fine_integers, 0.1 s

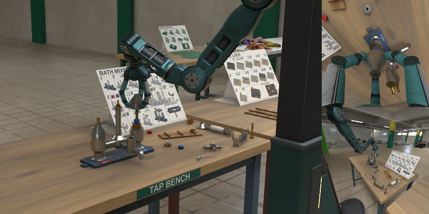R 520 111 1050, 1 0 -100, -50 87 0, 44, tips 0 -30 152, 27 15 152, -26 15 152. Base. Camera -799 1283 1465, 69 -68 -24, -70 -71 1
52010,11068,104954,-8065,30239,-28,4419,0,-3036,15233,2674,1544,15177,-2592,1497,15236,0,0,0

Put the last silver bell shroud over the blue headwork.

52018,11075,104546,-8067,30193,-17,2960,0,-1493,14678,975,602,14454,-642,383,14358,-8,0,-1
